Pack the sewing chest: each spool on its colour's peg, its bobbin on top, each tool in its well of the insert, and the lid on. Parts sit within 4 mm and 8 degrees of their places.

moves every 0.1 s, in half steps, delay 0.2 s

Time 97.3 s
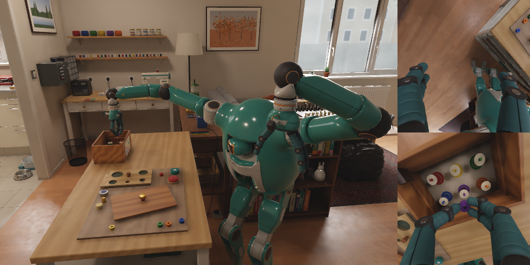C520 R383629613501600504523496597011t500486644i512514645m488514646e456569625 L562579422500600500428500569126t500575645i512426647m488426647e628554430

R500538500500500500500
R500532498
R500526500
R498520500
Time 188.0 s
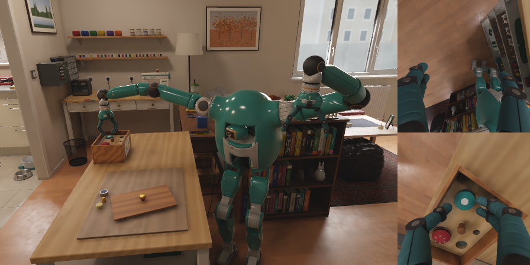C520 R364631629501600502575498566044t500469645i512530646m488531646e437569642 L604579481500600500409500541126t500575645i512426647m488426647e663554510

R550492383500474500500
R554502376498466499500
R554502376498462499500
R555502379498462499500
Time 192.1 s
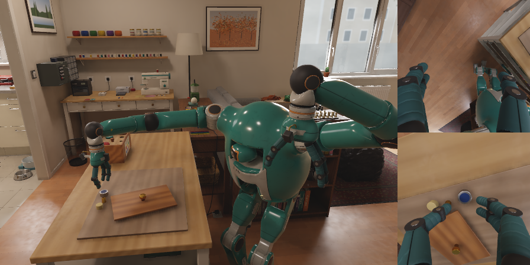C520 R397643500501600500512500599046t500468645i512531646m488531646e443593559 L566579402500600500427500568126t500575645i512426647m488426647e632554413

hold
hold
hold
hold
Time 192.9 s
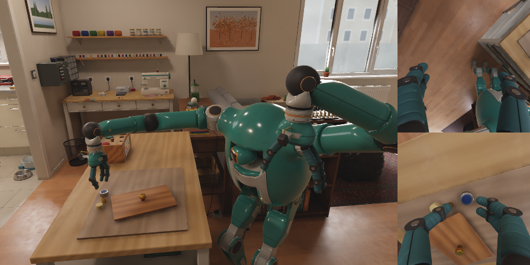C520 R396643500500600500514500599046t500468645i512531646m488531646e444593556 L563579398500600500429500570126t500575645i512426647m488426647e628554405

R504546503
R502540500
R502528500
R500514500
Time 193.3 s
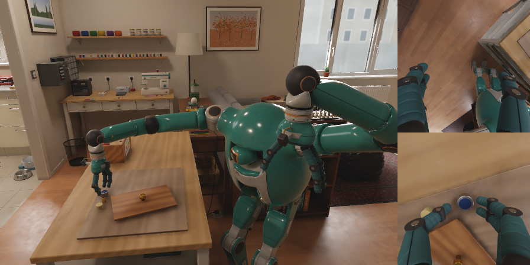C520 R398652501501600500515500599046t500468645i512531646m488531646e444597558 L563579398500600500429500570126t500575645i512426647m488426647e628554405

hold
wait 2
Rt500505500i500495500m500496500
R502498500
Rt500505500i500495500m500496500
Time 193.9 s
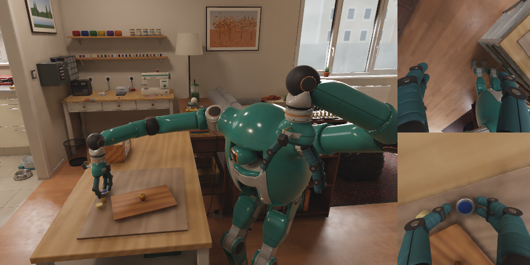C520 R398655501500600500515500599046t500468645i512531646m488531646e444599559 L563579398500600500429500570126t500575645i512426647m488426647e628554405

Rt500505500i500495500m500496500
Rt500505500i500495500m500496500
Rt500505500i500495500m500496500
Rt500505500i500495500m500496500
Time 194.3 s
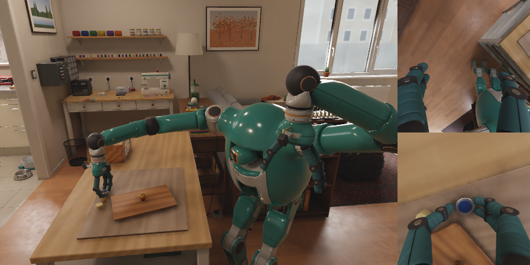C520 R398655501500600500515500599035t500474645i512525646m488527646e444599559 L563579398500600500429500570126t500575645i512426647m488426647e628554405

Rt500499500i500501500m500496500
Ri500501500m500496501
Rt500505499i500496499m500499500
Rt500510497i500493498m500497499
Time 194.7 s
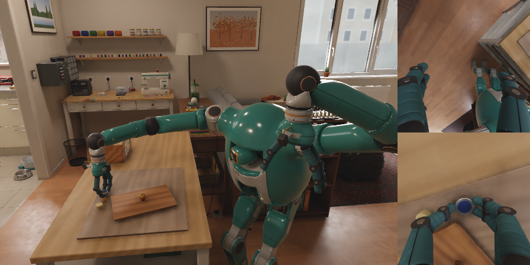C520 R398655501500600500515500599029t500476646i512523647m488523646e444599559 L563579398500600500429500570126t500575645i512426647m488426647e628554405

R500498500t500509498i500494499m500498499
R500482502i500494498m500496498
R499462504t500508498i500493498m500495498
R498442518t500507498
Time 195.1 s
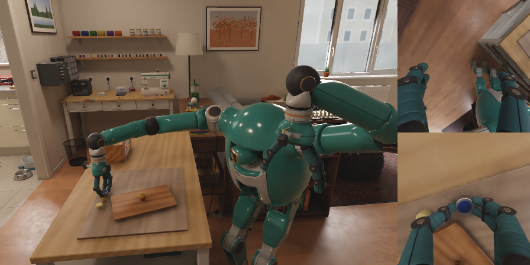C520 R398655501500600500515500599028t500478645i512523647m488523647e444599559 L563579398500600500429500570126t500575645i512426647m488426647e628554405

R497430538500498500500
R491436574500492500500
R488450602500488500500
R487466618500486500500
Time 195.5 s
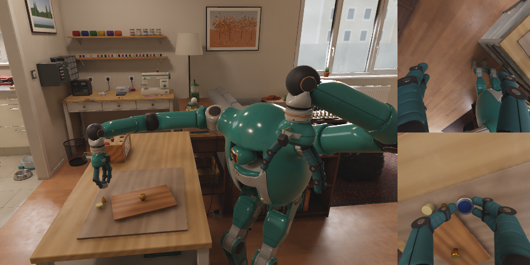C520 R398644505500600500515500599027t500478645i512523647m488522646e444593563 L563579398500600500429500570126t500575645i512426647m488426647e628554405

R487472620500486500500
R486476622500486500500
R486478622500484500500
R488478622500484500500
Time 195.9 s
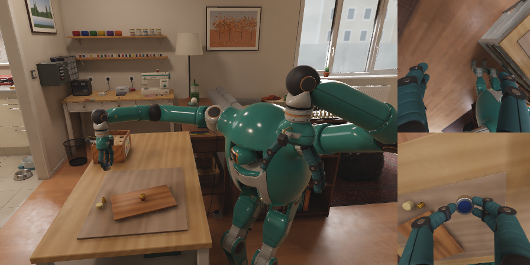C520 R395635529500600500505500600027t500478645i512523647m488522646e446586582 L562579398500600500429500570126t500575645i512426647m488426647e628554405

R486478622500484500500
R486476624502484502500
R486476624502484502500
R486476622500486500500
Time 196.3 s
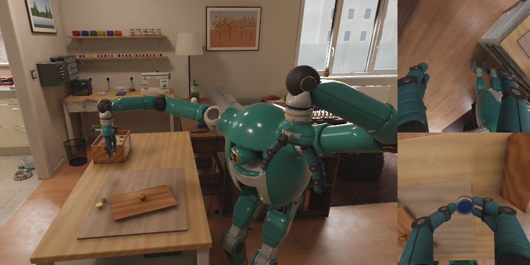C520 R392630555500600500493500600027t500478645i512523647m488522646e454577597 L563579398500600500429500570126t500575645i512426647m488426647e628554405

R486478620500486500500
R488482610502490500500
R489488596502492500500
R492504570
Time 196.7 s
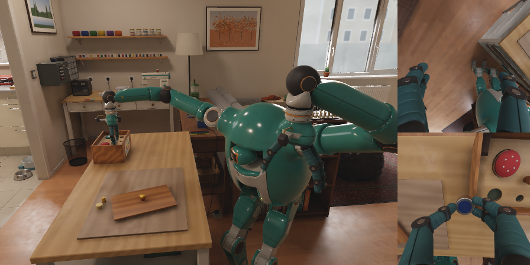C520 R389625581500600500482500598027t500478645i512523647m488522646e460568605 L563579398500600500429500570126t500575645i512426647m488426647e628554405

R495514546
R498512522
R499504506
hold
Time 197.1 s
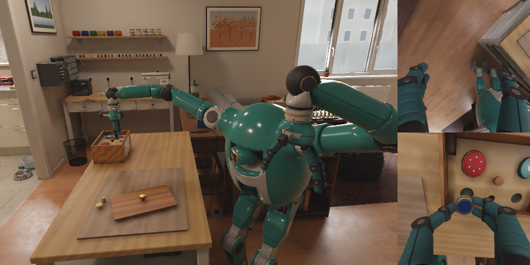C520 R388625597500600500478500598027t500478645i512523647m488522646e462566606 L563579398500600500429500570126t500575645i512426647m488426647e628554405

hold
R498514498502486500500
R497528495502474500500
R497536495502476498500
